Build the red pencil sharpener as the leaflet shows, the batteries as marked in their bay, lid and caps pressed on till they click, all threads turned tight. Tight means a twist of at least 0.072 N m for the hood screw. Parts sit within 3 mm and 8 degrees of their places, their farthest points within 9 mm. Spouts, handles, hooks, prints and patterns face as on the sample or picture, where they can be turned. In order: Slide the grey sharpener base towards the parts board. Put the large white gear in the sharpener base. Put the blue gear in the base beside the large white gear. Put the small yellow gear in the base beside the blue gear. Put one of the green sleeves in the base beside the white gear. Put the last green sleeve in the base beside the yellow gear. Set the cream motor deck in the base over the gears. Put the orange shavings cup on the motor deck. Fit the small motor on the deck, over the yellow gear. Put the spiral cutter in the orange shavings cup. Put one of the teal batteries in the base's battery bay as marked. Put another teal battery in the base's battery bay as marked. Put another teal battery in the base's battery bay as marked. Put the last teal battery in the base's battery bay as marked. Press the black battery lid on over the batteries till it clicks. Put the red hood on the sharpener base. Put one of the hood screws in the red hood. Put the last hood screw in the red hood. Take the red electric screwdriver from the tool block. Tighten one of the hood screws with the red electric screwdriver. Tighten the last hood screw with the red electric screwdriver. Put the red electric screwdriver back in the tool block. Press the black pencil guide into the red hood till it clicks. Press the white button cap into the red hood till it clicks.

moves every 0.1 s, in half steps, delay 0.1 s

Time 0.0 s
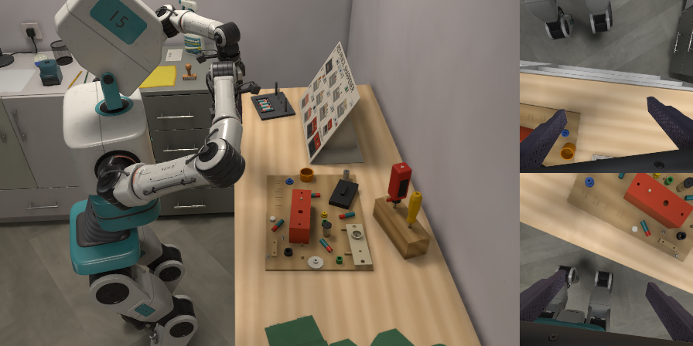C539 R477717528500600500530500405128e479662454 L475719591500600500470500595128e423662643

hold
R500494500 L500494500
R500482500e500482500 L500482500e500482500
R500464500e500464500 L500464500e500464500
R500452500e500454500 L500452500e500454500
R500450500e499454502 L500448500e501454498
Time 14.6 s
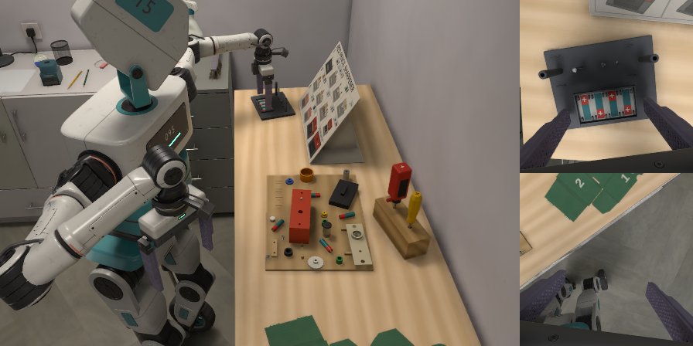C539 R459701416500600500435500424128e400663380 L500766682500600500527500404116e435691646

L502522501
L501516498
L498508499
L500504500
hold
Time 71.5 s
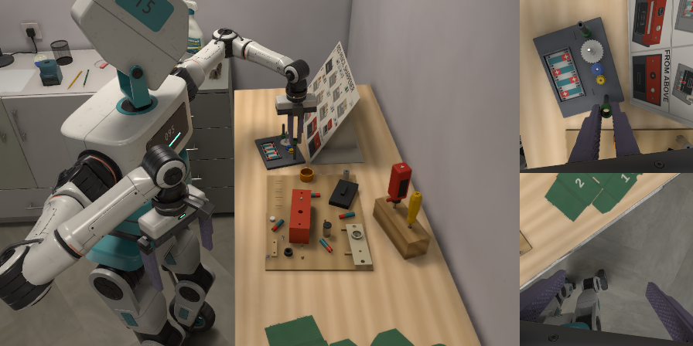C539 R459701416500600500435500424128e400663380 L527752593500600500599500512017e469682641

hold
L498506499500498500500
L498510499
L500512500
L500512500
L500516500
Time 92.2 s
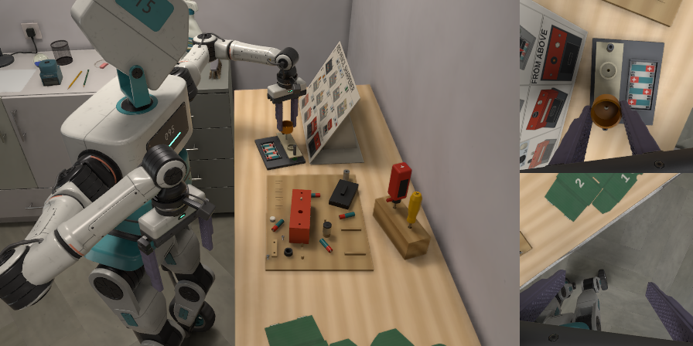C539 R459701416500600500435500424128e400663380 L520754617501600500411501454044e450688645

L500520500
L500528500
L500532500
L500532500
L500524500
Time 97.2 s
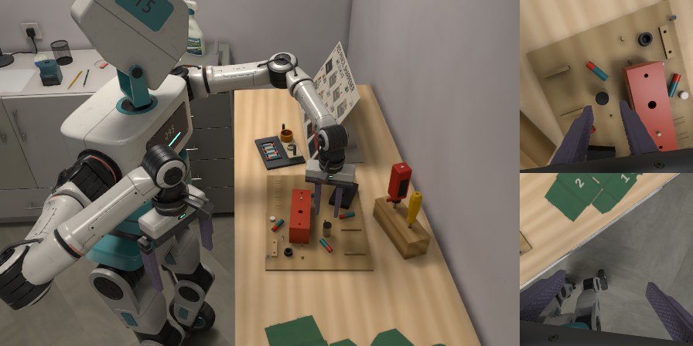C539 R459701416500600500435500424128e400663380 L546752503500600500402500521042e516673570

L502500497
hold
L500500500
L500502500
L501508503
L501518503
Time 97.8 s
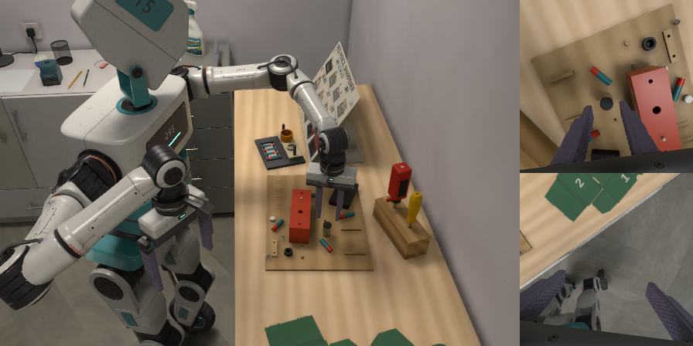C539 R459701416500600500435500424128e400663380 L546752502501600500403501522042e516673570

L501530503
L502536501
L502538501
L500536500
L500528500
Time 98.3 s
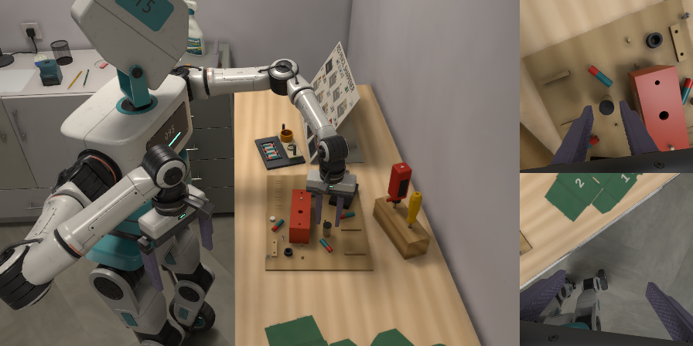C539 R459701416500600500435500424128e400663380 L546760503500600500403500522042e516677570

L500522500
hold
L500504500
hold
L500500500499500502471
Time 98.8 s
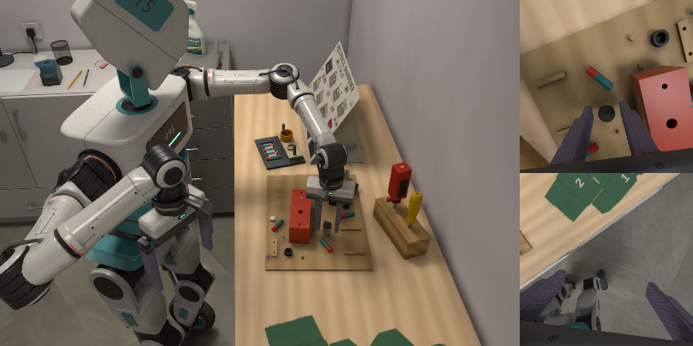C539 R459701416500600500435500424128e400663380 L546765503501600500403501522042e516679569

hold
hold
hold
hold
hold
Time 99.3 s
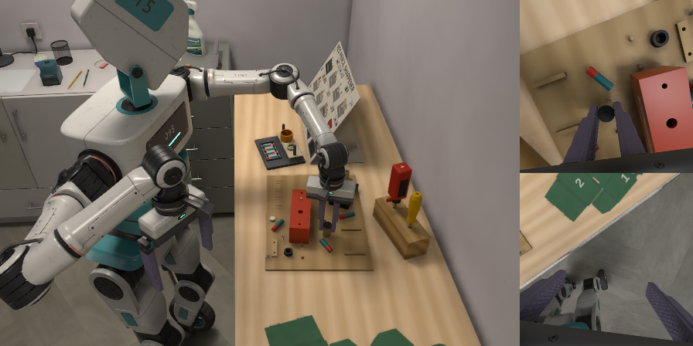C539 R459701416500600500435500424128e400663380 L546764502500600500403500522023e516679569

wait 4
L500488500
L499474504500498500500
L496456517500496500500
L492444538500494500500
L484444564500492500500
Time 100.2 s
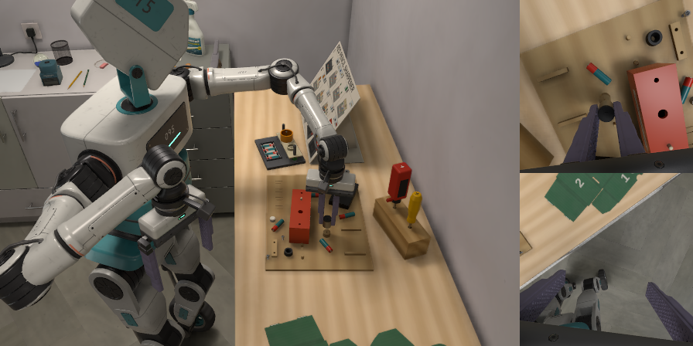C539 R459701416500600500435500424128e400663380 L545756507500600500402500520023e516675575

L480450585502488501500
L479460597502486501500
L477466600501486503500
L476472602501486503500e463484593
L478476603502484501500
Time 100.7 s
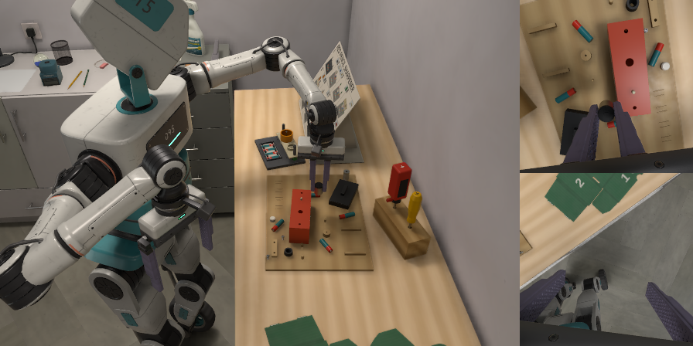C539 R459701416500600500435500424128e400663380 L540745532500600499400500508023e509669600

L477478604502484501500
L477482604502484501500
L477486604502484501500
L477490604502482501500
L477492604502482501500
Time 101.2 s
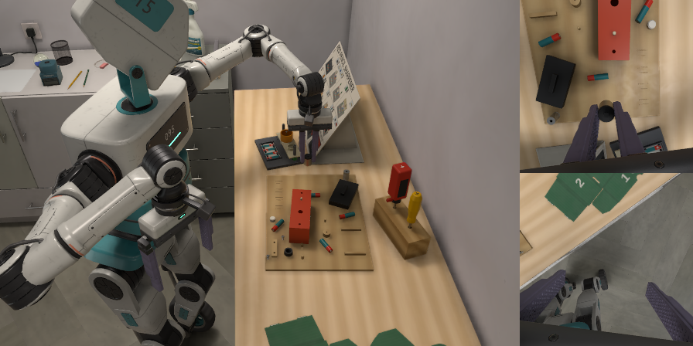C539 R459701416500600500435500424128e400663380 L533741560501600500400501492023e493672624

L476496606502484501500
L477502604500486500500
L477510604500486500500
L478520603502486501500
L478530598502486501500
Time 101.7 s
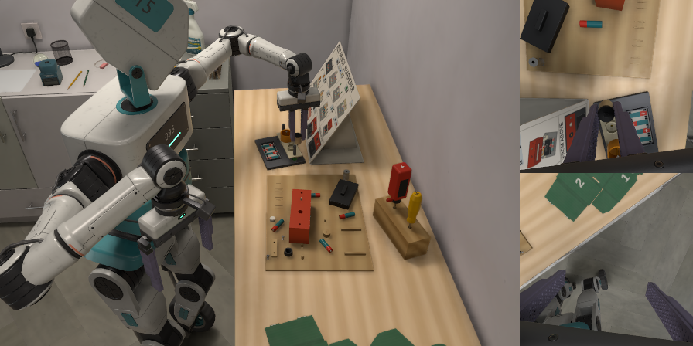C539 R459701416500600500435500424128e400663380 L528742586501600499402501479023e475678637

L482542582502488501500
L488550559502490501500
L494546532
L497532512501496498500
L498516503
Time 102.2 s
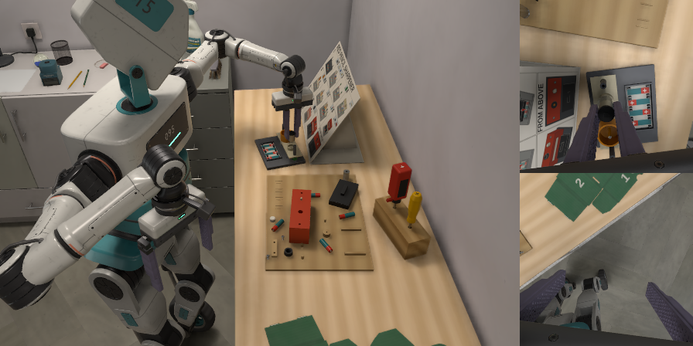C539 R459701416500600500435500424128e400663380 L524754602500600500405500470023e461684643

L500504500500500500500
hold
hold
L500504500
L502510501
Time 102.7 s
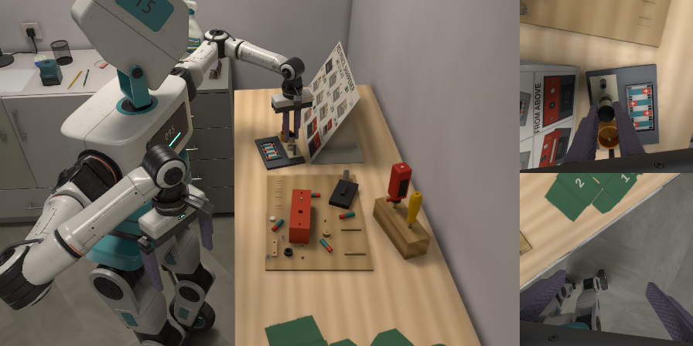C539 R459701416500600500435500424128e400663380 L524754602500600500405500470023e461684643

L503512499
L501512498
L500512500
L499514502
L500516500
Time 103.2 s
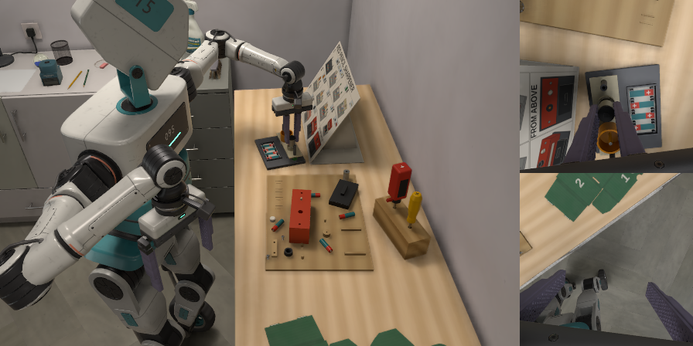C539 R459701416500600500435500424128e400663380 L524758602500600500405500470023e461684643

L500516500
L500514500
L500514500
L500512500
L500514500
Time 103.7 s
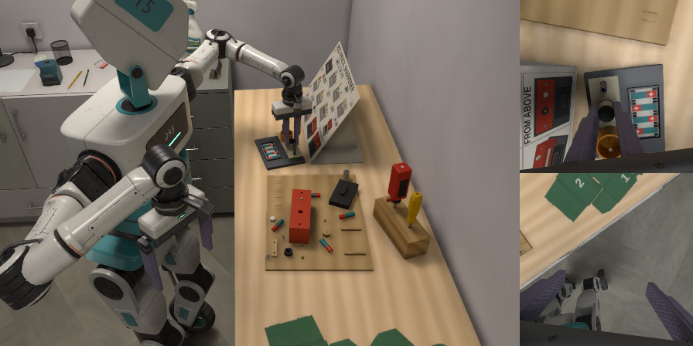C539 R459701416500600500435500424128e400663380 L524761603500600500405500470023e462684643

hold
hold
L501506498500500500510
L501502498500500500509
hold
hold
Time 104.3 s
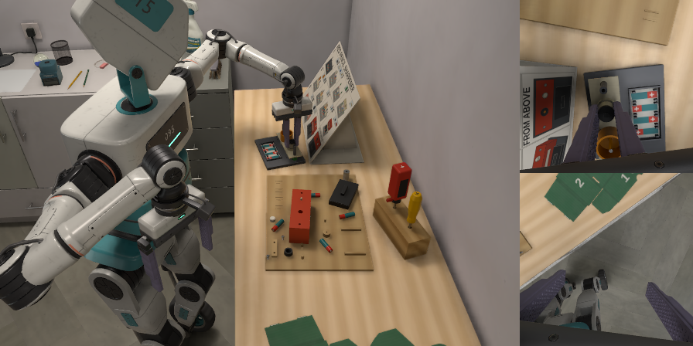C539 R459701416500600500435500424128e400663380 L524762602500600500405500470032e462684643

hold
hold
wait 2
L500488500
L498474496
L495464478
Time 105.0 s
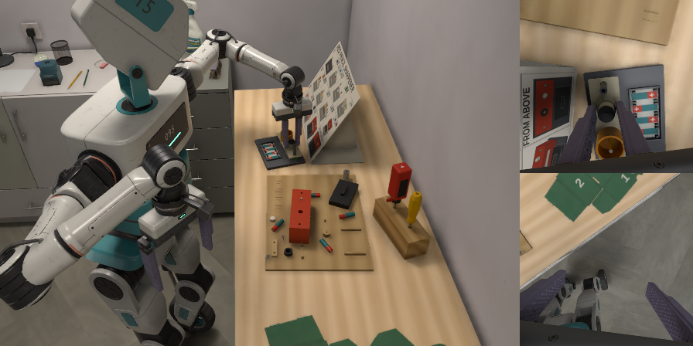C539 R459701416500600500435500424128e400663380 L524760602500600500405500470032e462684643

L496460455500498500504
L502466425500494500500
L509474406499494502500
Re500500500 L523482400499494502500e583470461
L535486403500492500500e588464450
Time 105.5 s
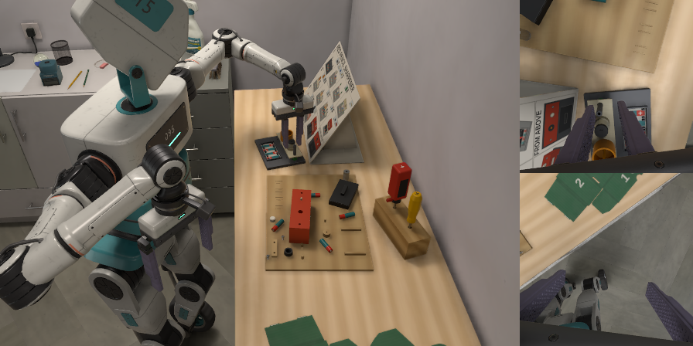C539 R459701416500600500435500424128e400663380 L525752585500600500406500467036e476679637

L554486414500492500500e586464442
L568494425500492500500e581470436
L587498445498492499500
L598504464498492499500
L604510484498492499500
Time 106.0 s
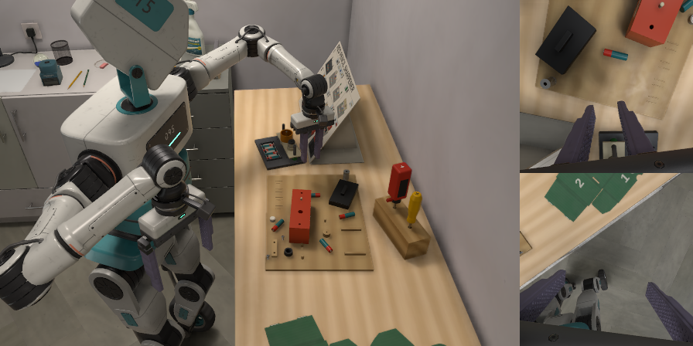C539 R459701416500600500435500424128e400663380 L543749565500600501409500460036e497672620

L603518501498494499500
L592524513499494497500
L573530520
L547530516499498497500
L524526511
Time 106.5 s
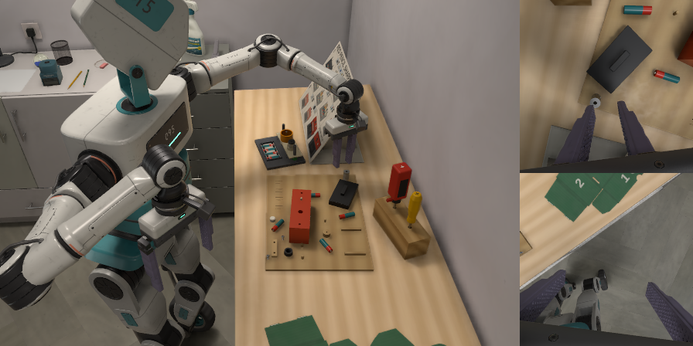C539 R459701416500600500435500424128e400663380 L567755566499600500411499455036e506675607

L510516507
hold
hold
hold
L500506500
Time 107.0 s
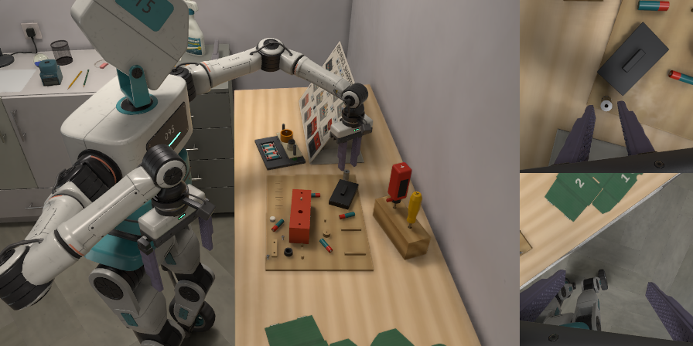C539 R459701416500600500435500424128e400663380 L569758567500600500411500454036e506676607

L500512500
L499522502
L499528502
L499526502
L500518500
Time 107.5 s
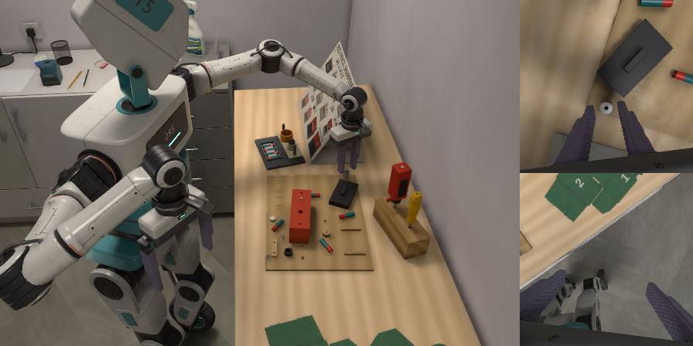C539 R459701416500600500435500424128e400663380 L568762567500600500411500454036e507678607

hold
L500502500
L500500500500498500473
hold
hold
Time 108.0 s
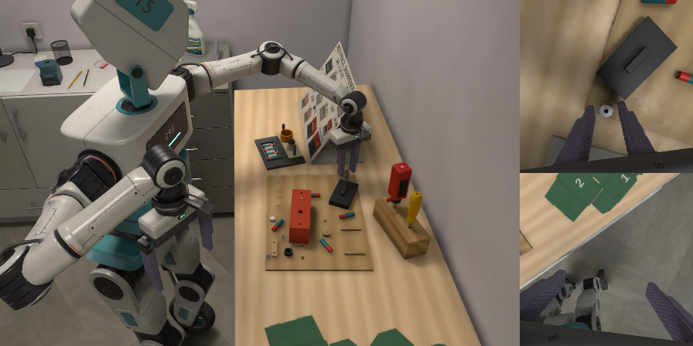C539 R459701416500600500435500424128e400663380 L568765567500600500411500454036e507679606

hold
hold
hold
hold
hold
L500488500
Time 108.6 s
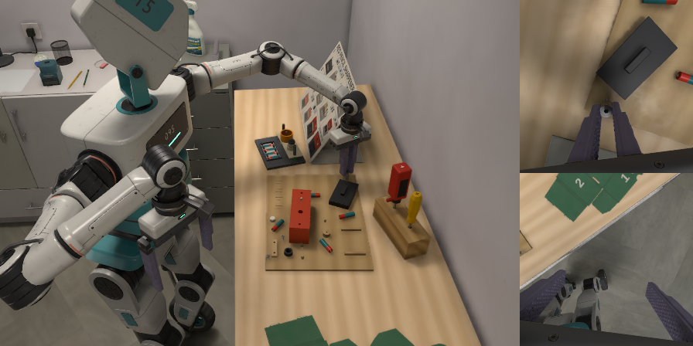C539 R459701416500600500435500424128e400663380 L568765567500600500411500454018e507679606

L500474500e500484500
L500452500e499476502
L500434500e494470506
L500416500
L499404502
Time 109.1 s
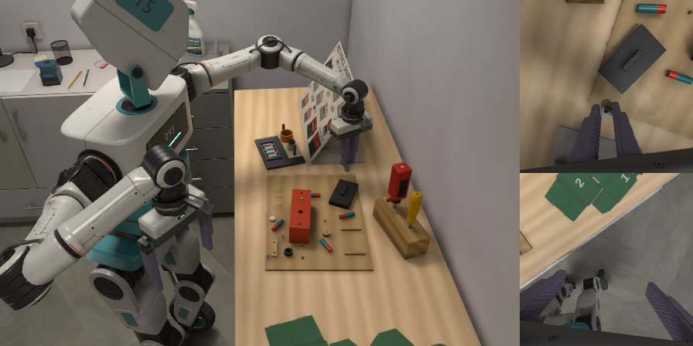C539 R459701416500600500435500424128e400663380 L568753567501600500411500454018e506674607

L488404511
L474416526502498501500
L454448549502496501500
L437478566499494502500
L429500575499492502500
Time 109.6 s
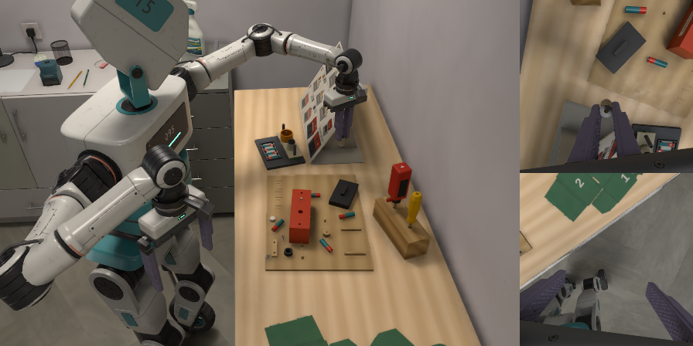C539 R459701416500600500435500424128e400663380 L561733574501600500412501452018e500667614

L427508574501492503500
L428514572502492501500
L428518572502492501500
L430522574501492503500
L430526574499492502500
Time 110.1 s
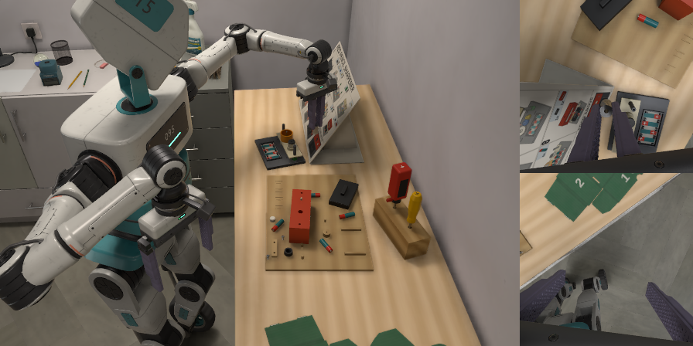C539 R459701416500600500435500424128e400663380 L540737597501600500417501445018e476677637

L431530572499492502500
L432532570502494501500
L439532563502496501500e424540521
L450532551502496501500e432538515
L466528533499496502500
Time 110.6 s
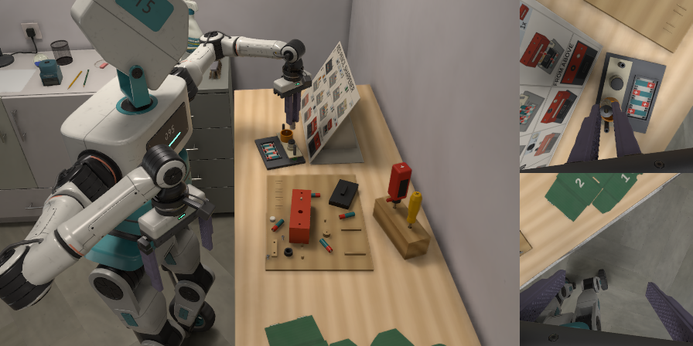C539 R459701416500600500435500424128e400663380 L523745614501600500420501440018e454688645

L482520520
L493510507
L499504502
hold
hold
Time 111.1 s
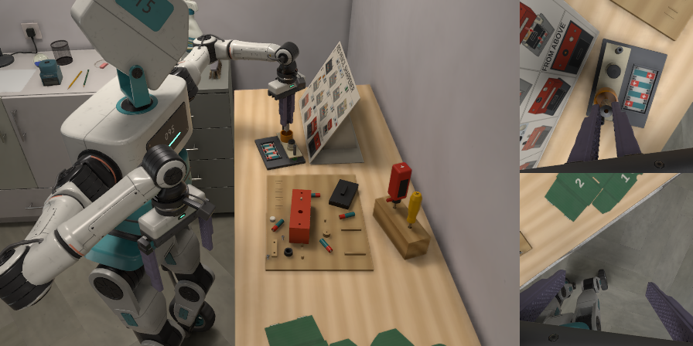C539 R459701416500600500435500424128e400663380 L520748617500600500420500440018e451690645

L500504500
L500508500
L499510502
L500512500
L500518500
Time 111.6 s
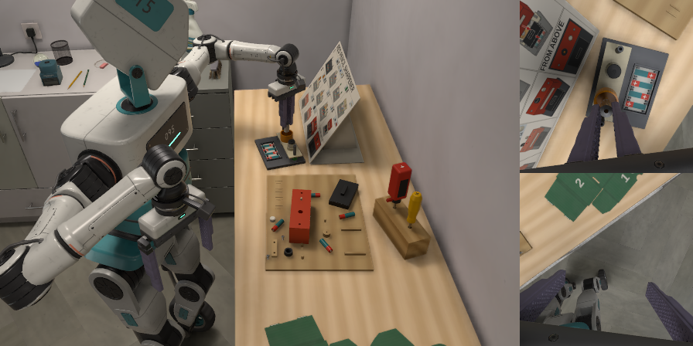C539 R459701416500600500435500424128e400663380 L520750617500600500420500440018e451690645

L500524500
L500528500
L500528500
L500522500
L500514500
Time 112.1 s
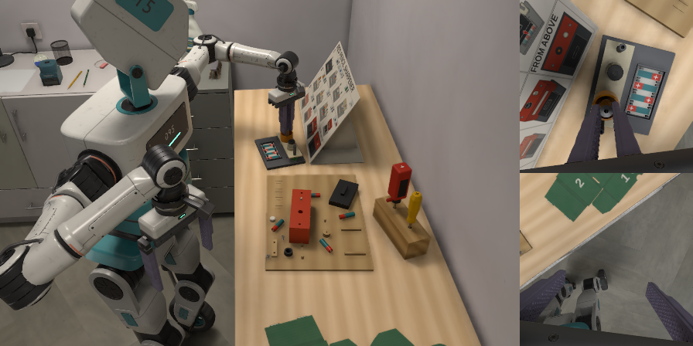C539 R459701416500600500435500424128e400663380 L520757617500600500420500440018e451689645

hold
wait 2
L500502500500500500510
L500500500500500500509
hold
hold
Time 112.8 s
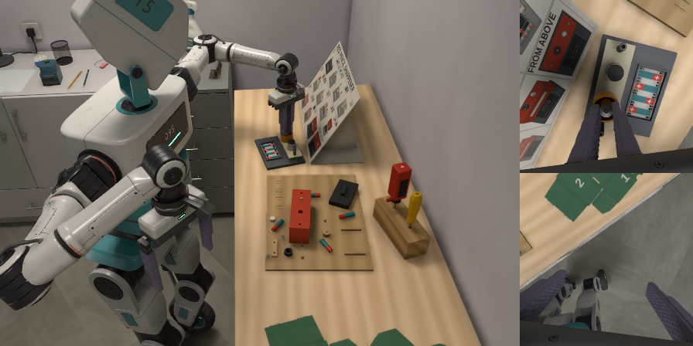C539 R459701416500600500435500424128e400663380 L520758617500600500420500440028e451689645

hold
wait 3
L500486500
L503472495
L514464471502502501500
L526462443502506501539
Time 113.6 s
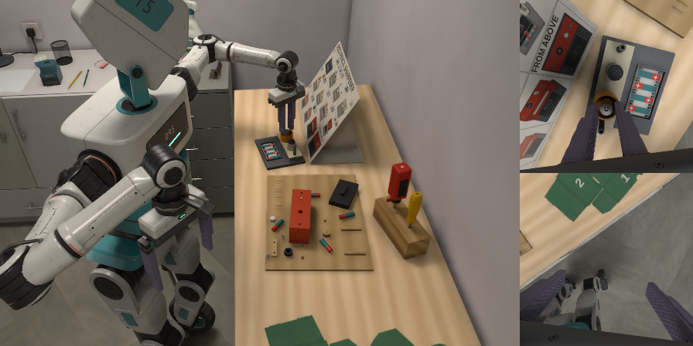C539 R459701416500600500435500424128e400663380 L521754616500600500420500439027e453688645

L537468419500508500500
L543480406500508500500
L544490400500510500500
L544494400500512500500
L546498398498512499500e585460451
